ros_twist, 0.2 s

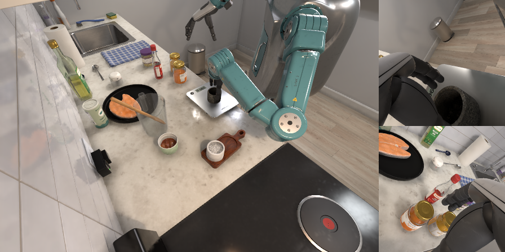R 403 76 238, 0 0 -100, 100 0 0, 96, tips 15 -12 123, 21 106 124, 4 106 125. L 314 226 75, 0 0 -100, -27 96 0, 86, tips 15 4 125, 22 -97 126, 4 -97 125. Camera 285 876 579, 16 -63 -76, -98 -19 -5

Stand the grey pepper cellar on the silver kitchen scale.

right_twist: {linear: {x: 0.000, y: 0.000, z: 0.000}, angular: {x: 0.00, y: 0.00, z: 0.00}}
right_gripper: {position: 0.096}
right_thumb: {thumb_x: 0.000, thumb_y: 0.000, thumb_z: 0.000}
right_index: {index_x: 0.000, index_y: 0.000, index_z: 0.000}
right_middle: {middle_x: 0.000, middle_y: 0.000, middle_z: 0.000}
left_twist: {linear: {x: -0.013, y: 0.048, z: 0.134}, angular: {x: 0.00, y: 0.00, z: 0.00}}
left_gripper: {position: 0.091}
left_thumb: {thumb_x: 0.000, thumb_y: 0.012, thumb_z: 0.000}
left_index: {index_x: 0.000, index_y: -0.014, index_z: 0.000}
left_middle: {middle_x: 0.000, middle_y: -0.017, middle_z: 0.000}
